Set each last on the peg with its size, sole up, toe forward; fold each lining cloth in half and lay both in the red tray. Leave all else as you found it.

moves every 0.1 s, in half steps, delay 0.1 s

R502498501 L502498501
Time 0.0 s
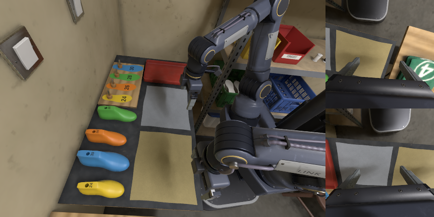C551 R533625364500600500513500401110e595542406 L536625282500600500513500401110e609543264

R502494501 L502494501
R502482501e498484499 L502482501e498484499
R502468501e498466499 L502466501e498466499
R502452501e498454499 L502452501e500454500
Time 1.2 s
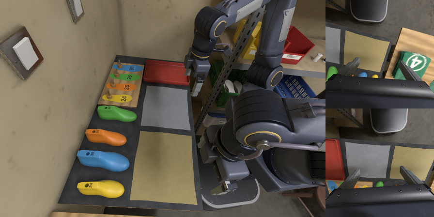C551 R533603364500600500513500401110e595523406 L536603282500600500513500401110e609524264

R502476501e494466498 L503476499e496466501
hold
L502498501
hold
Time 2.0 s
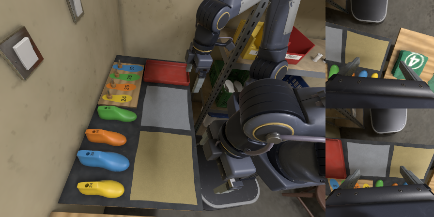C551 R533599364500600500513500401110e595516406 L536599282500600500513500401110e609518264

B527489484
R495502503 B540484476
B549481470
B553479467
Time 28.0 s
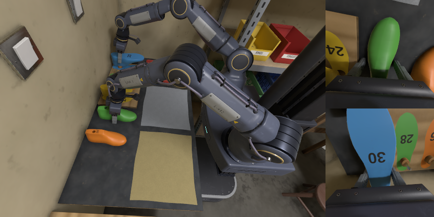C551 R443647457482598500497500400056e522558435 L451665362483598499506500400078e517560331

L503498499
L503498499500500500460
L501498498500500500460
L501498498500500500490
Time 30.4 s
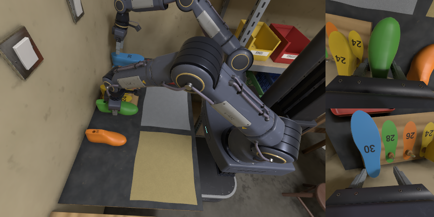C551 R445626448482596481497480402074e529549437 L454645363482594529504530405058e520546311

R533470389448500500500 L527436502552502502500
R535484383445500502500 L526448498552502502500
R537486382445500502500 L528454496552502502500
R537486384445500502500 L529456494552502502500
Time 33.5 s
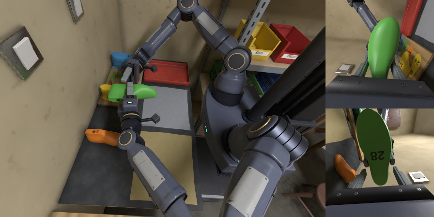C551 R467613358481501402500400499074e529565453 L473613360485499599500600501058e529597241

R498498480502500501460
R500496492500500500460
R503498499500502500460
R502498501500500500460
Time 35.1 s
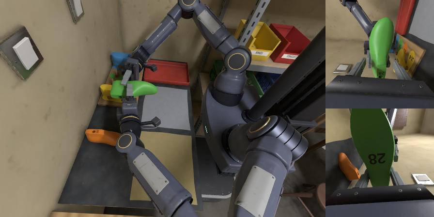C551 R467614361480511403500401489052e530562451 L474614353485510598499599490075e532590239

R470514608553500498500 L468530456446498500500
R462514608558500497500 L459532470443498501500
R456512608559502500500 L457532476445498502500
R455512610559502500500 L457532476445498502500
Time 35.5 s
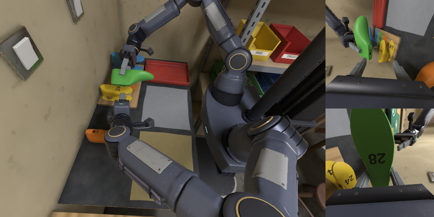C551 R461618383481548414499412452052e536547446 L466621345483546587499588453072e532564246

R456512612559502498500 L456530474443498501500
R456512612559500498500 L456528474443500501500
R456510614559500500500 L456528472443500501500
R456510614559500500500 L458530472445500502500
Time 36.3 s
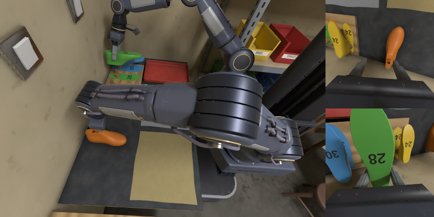C551 R443625429482596478497478403052e529545431 L447633333483595527499528404072e523544284

R494562525534500500500 L486558483458500501500
R499552510523500499500 L497550491470500501500
R502528501513500500500 L504532495484500499500
hold
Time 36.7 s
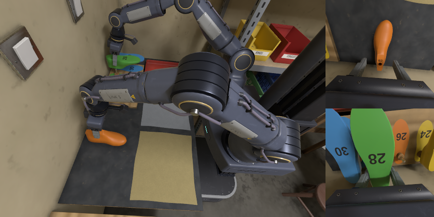C551 R441638434483599499497499400052e523549424 L444644330483598500499500400072e517548302

hold
hold
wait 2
L503500499
R503494499
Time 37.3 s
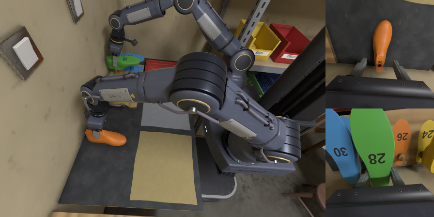C551 R441638434483598500497499400052e523549423 L444645330483599500499500400072e517548302

hold
L503500499
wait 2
R503504499503502499500 L503516499
R504512501503504497500 L503536499
R503516499 L503560497
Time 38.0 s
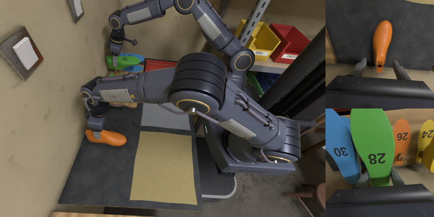C551 R441638434483598500497500400052e523549423 L444646330483599500499500400072e517549302

R503514499 L505566497e478540497
R504520499 L505558497502500501500e482536498
R504526499 L504546499e485530502
R504528499 L503532499e488522505
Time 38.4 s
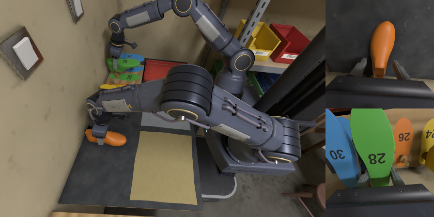C551 R441644434484599501496501400052e521552423 L445660330483599500499500400072e513557303

R503524499 L502522501e491518503
R503514499 L501510498e495512503
Le498506499
hold
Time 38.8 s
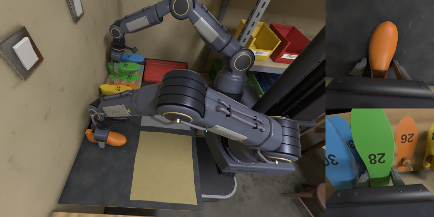C551 R441648434484599501496501400052e520553423 L445665330483599501499500400072e512559303

L502498501500500500460
L502500501500500500460
L502498501500500500460
hold
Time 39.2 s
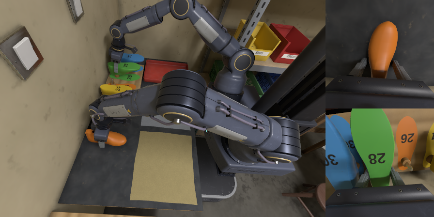C551 R441648434484599501496501400052e520553423 L445665330483599501499500400072e512559303

L503498499499500502460
L503498499499500502490
L503498499500500500490
L503498499500500500490
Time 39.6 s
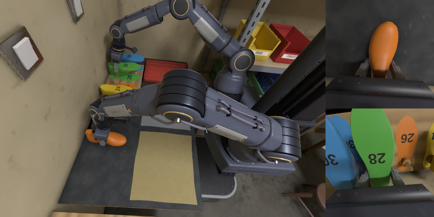C551 R441648434484599501496501400052e520553423 L445665330482598500499500400054e512558303

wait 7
L501496498
hold
hold
R503496499500500500518
hold
hold
hold
hold
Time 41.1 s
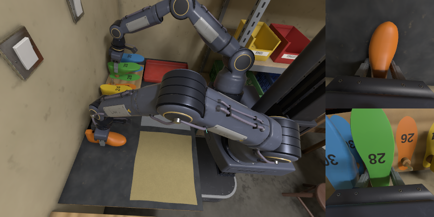C551 R441648434484599501496501400058e520553423 L445665330482598500499500400054e512559303

hold
hold
hold
R503484499497500501500 L504482501504500499500
R503458499494500500500 L505460504515500500500
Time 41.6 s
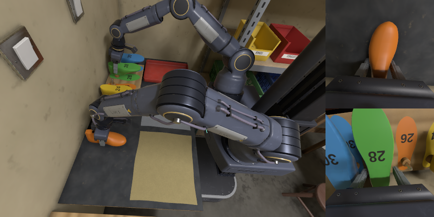C551 R441648434484599501496500400070e520553423 L445664330482598501499500400054e512559303

R507426492487500500500 L510432507527500502500
R511404478479500502500 L515408511537500501500
R518404455464500501500 L523400520546500500500
R529428429451500501500 L527410527552500500500
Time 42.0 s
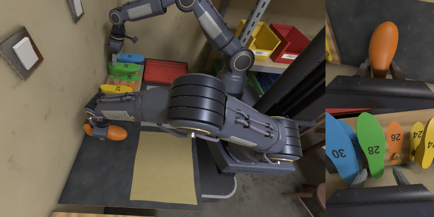C551 R442632431483598489496488401070e525548426 L447650332482596521499521402054e516552292

R536452411443500501500 L533422535556500501500
R539470401441498502500 L536438539556500501500
R539480401439498502500 L539448544557500499500
R542484400437500501500 L541452544559500500500
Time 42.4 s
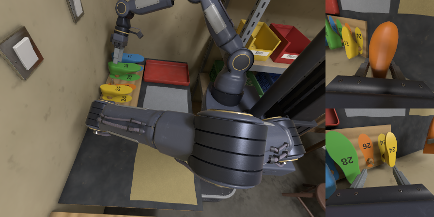C551 R449623413482586452497450413070e532543434 L454635339482581556499557418054e523549273

R544482401437500501500e514514542 L541454544559500500500
R544480401436500503500 L543454545559502500500
R542480400436500503500 L541452542559502500500e510598421
R542482406439500502500 L540450540557502499500e510612430
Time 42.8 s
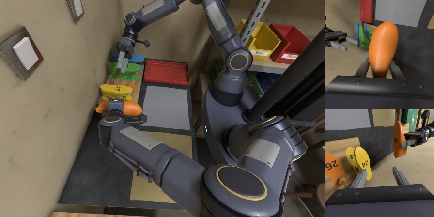C551 R458619392480556419498418443070e536545443 L462626349483552584499585447054e526560255

R543480409439500502500 L541450538555502498500
R543478409439500502500 L542450538557502499500
R537480422445500502500 L536456532551502499500
R529484440458498501500 L526466523538502499500
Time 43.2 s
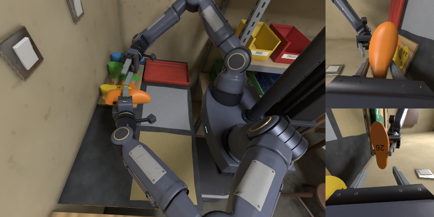C551 R466615373480517404499401483070e536555452 L470616357484515598500599485054e529584243

R520488462472500502500 L520478515525502500500
R512492483485500500500 L512488508
hold
R503500499
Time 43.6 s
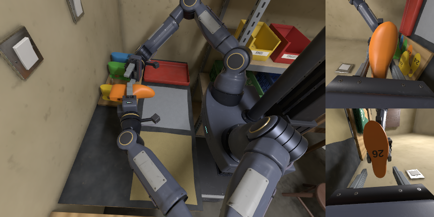C551 R469613367480500402500400500070e533564456 L473612359485500599500600500054e530599241

hold
hold
hold
R502500501
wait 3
R499498483502500501500
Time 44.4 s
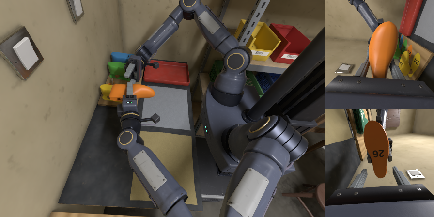C551 R469613366480500402500400500070e533564456 L473612359485501599500600499054e530598241

R495498463
R493496450
R492498451
R492498458
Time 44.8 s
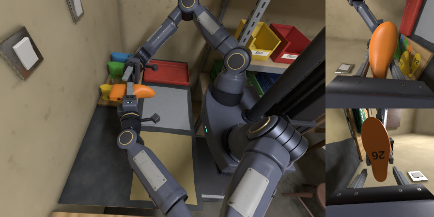C551 R468613360480500402500400500070e530565454 L473612359485501599500600499054e530598241

R494498465500502500460
R496498478502502501460
R500498492502500501460
hold
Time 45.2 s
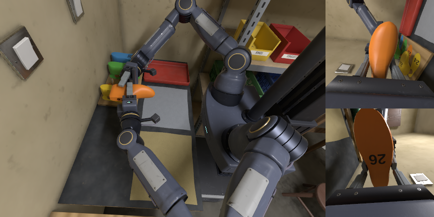C551 R466613353479501402500400499069e527566451 L473612359485501599500600499054e530598241

R502498501499500502460
R502500501500500500490
R502500501500500500490 L502498501500500500517
R504498501500500500490
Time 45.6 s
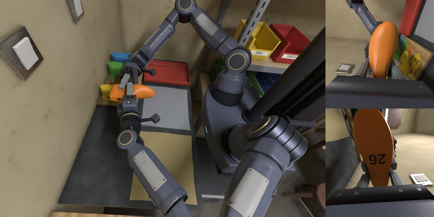C551 R466613353480501402500400499048e527566450 L473612359485501599500600499054e530598241

hold
hold
L501498498
hold
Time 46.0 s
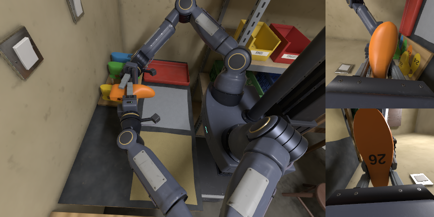C551 R466613353480501402500400499048e527566450 L473612359485501599500600499054e530598241

hold
R502498501
R503498505500500500500 L503500497
R507500525508500500500 L507502477492500500500
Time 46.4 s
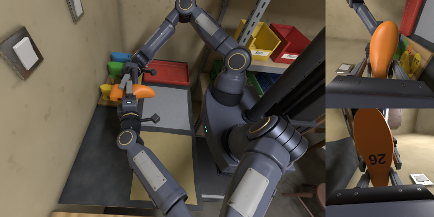C551 R466613353480501402500400499048e527566450 L473612359485501599500600499071e530598241

R507502550521500500500 L516506457479500500495
R498506573536500499500 L539512456465502499500
R486512586549500499500 L563524467453502498500
R469516585557500499500 L582532492444502497500
